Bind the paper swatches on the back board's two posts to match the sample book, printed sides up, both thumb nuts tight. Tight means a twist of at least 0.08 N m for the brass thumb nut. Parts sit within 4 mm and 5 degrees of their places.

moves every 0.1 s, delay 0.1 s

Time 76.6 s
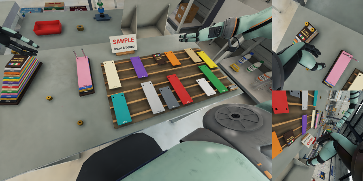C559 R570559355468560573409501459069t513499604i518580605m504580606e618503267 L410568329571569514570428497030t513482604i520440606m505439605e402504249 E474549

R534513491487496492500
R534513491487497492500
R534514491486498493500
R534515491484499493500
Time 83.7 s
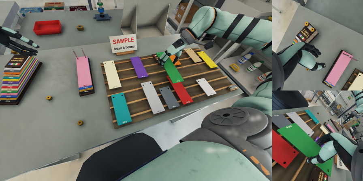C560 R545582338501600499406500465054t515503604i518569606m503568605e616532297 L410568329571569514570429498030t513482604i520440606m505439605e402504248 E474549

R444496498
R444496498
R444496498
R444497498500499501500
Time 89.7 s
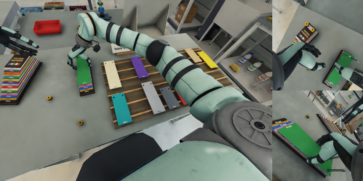C560 R441597337503600494407500464054t515503604i518569606m503568605e529557322 L410568329571569514570428497030t513482604i520440606m505439605e403503248 E474549

hold
hold
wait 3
Rt500506500i500498500m500500501
Rt500499500i500499500m500499500
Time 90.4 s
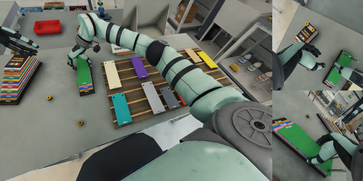C560 R441597337502600494407500464054t515503604i518569606m503569605e529557322 L410568329571569514570428497030t513482604i520440606m505439605e403504248 E474549

Ri500501500m500501500
Rt500498500i500502500m500501499
Rt500498500i500503500m500502500
R502497499t500497500i500503500m500503500
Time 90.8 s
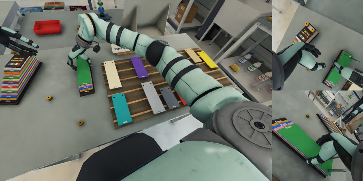C560 R441597337502600494407500464058t515500604i518571606m503570605e528557322 L410568329571569514570428497030t513482604i520440606m505439605e403504248 E474549

R502491499t499496500i500508500m500509500
R505485500t498499500
R518485504501501500500m500506500
R532489508502501501500t499502500
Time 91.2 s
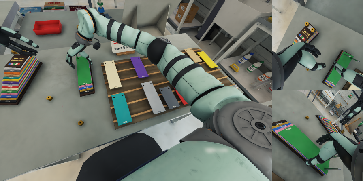C559 R445592338502600495407500464069t514497604i518579606m503579605e533555324 L410568329571569514570428497030t513482604i520440606m505439605e403504248 E474549

R543493511502501501500
R548497509502502501500
R548499495501502501500
R545500480501502500500
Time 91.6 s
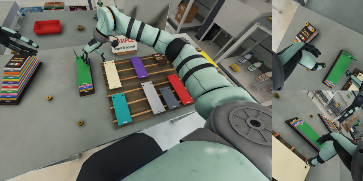C560 R464591340500600499406499467068t513499604i518579606m503579605e554556327 L410568329571569514570428497030t513482604i520440606m505439605e403504248 E474549

R539503473
R532507472501500500500
R523508477500500500500
R515507485
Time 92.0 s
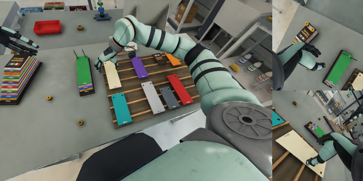C559 R478594330499600501405500468068t513499604i518579606m503579605e570559326 L410568329571569514570428497030t513482604i520440606m505439605e402504248 E474549

R507504492
R502501497
hold
hold
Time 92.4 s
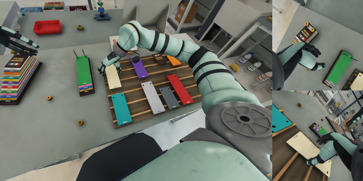C560 R480595328500600500405500468068t513499604i518579606m503579605e573560325 L410568329571569514570428497030t513482604i520440606m505439605e403504248 E474549

hold
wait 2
R499498504
R497498510
R495498516
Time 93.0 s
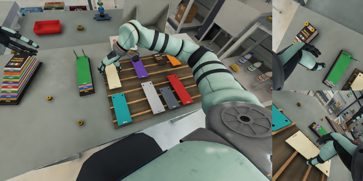C560 R479595331500600500405500468068t513499604i518579606m503579605e571560325 L410568329571569514570428497030t513482604i520440606m505439605e403504248 E474549

R493498519
R494498517
R496498511
R499498505501500500500
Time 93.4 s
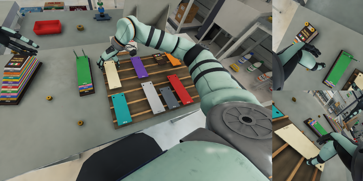C560 R477595338500600499405500468068t513499604i518579606m503579605e567559326 L410568329571569514570428497030t513482604i520440606m505439605e403504248 E474549

hold
hold
hold
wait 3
R500503500
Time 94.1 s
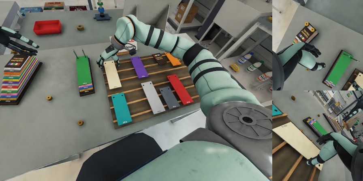C560 R477595338500600500405500468068t513499604i518579606m503579605e567559326 L410568329571569514570428497030t513482604i520440606m505439605e403504248 E474549

R500508500
R500509499
R500507499
R500504499
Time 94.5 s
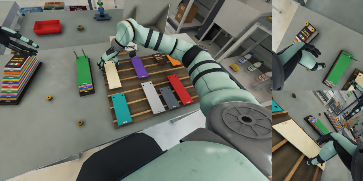C560 R476599339500600500405500468068t513499604i518579606m503579605e567561326 L410568329571569514570428497030t513482604i520440606m505439605e403504248 E474549

hold
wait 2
Rt501512500i500492500m500491500
hold
Ri500493500m500492500
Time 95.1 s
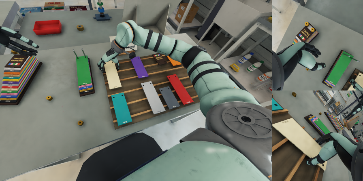C560 R476600339500600500405500468064t514501604i518577606m503578605e567561326 L410568329571569514570428497030t513482604i520440606m505439605e403504248 E474549

Rt501507500i500493500m500492500
Rt501512501i500490500
Rt501516500
hold
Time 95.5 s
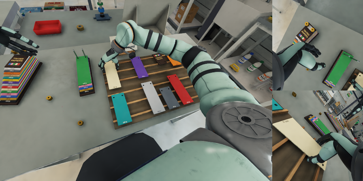C560 R476600339500600500405500468054t515505604i518571606m503571606e567561326 L410568329571569514570428497030t513482604i520440606m505439605e403504248 E474549

Rt500517499m500494499
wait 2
R500492499
R500485499499499500500
R500477499
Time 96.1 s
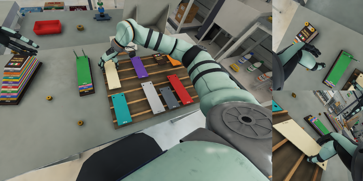C560 R476598339500600500405500468053t515506605i518571606m503572606e567561326 L410568329571569514570428497030t513482604i520440606m505439605e403504248 E474549

R498470499499499500500
R491467500499499499500
R481468501498499499500
R468475502
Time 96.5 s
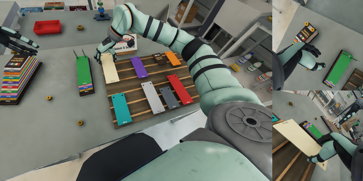C560 R472584339501600497406500466053t515506605i518571606m503572606e560552328 L410568329571569514570428497030t513482604i520440606m505439605e402504248 E474549

R457483504498500499500
R452491504
R453497503
R460501503501500501500
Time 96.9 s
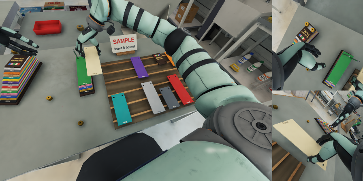C560 R455579341503600495406501466053t515506605i518571606m503572606e544548328 L410568329571569514570428497030t513482604i520440606m505439605e403504248 E474549

R467502503
R477502502
R485501500
R493500500
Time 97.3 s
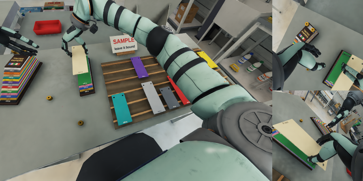C560 R440580342502600495406500465053t515506605i518571606m503572606e525546322 L410568329571569514570428497030t513482604i520440606m505439605e403503248 E474549

hold
hold
hold
hold
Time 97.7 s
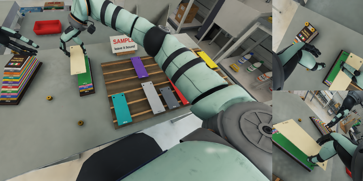C560 R440581343502600495406500466053t515506605i518571606m503572606e524546322 L410568329571569514570428497030t513482604i520440606m505439605e403504248 E474549

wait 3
R503500497501500500500
R503502497
R503503498
R502503498
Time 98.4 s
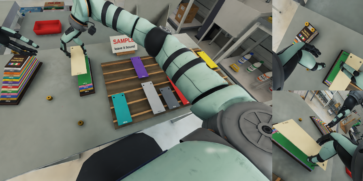C560 R440582342502600496406500466053t515506605i518571606m503572606e526546322 L410568329571569514570428497030t513482604i520440606m505439605e403504248 E474549

R501503499
R501503499
R501502498
R501502498
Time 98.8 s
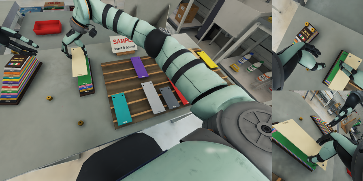C560 R440584342502600496406500466053t515506605i518571606m503572606e526548322 L410568329571569514570428497030t513482604i520440606m505439605e403504248 E474549

hold
R502499499
hold
hold
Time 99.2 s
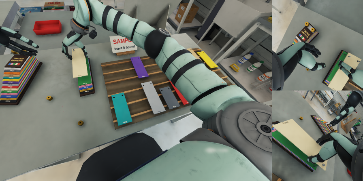C560 R440585342502600496406500466053t515506605i518571606m503572606e526548322 L410568329571569514570428497030t513482604i520440606m505439605e403504248 E474549

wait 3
R501499499
R501502499
R501506499
R502511499
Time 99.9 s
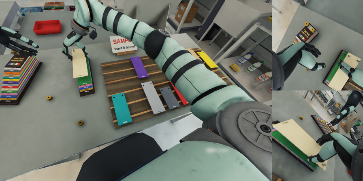C560 R440586342502600496406500466053t515506605i518571606m503572606e526549322 L410568329571569514570428497030t513482604i520440606m505439605e403504248 E474549

R502513498
R501512498
R501512499
R501512499
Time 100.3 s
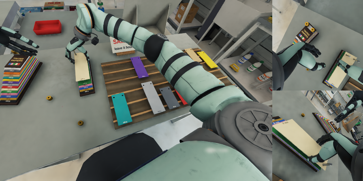C560 R440593342502600496406500466053t515506605i518571606m503572606e526553322 L410568329571569514570428497030t513482604i520440606m505439605e403504248 E474549

R501508498501500500500
hold
R502499499
hold
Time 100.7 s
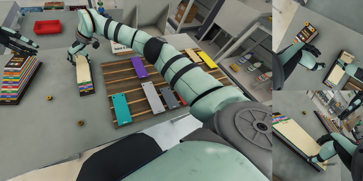C560 R440596342502600497406501466053t515506605i518571606m503572606e526554322 L410568329571569514570428497030t513482604i520440606m505439605e403504248 E474549

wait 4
Rt500508500i500496500m500497500
Rt501500500i500499500m500499500
Rt500499500i500501500m500501500
Rt500499500i500502500m500502500
